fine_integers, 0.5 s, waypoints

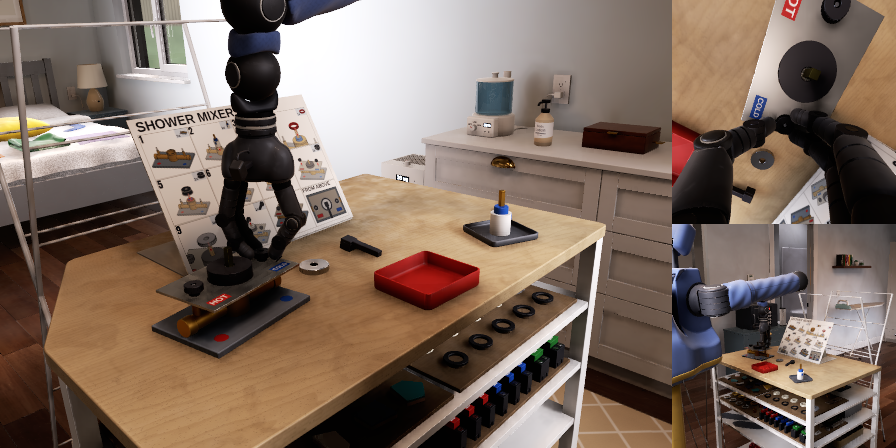R 780 39 90, 3 1 -100, 97 24 4, 17, tips 0 -22 176, 15 17 178, -15 17 178. Camera 233 694 420, 50 -80 -33, -85 -52 -4
77974,3944,9014,19253,24531,413,1716,0,-2217,17635,1517,1748,17804,-1517,1750,17827

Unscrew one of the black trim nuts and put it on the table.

78050,3890,8988,18292,25298,343,0,0,-1278,17335,1517,780,17522,-1517,771,17493
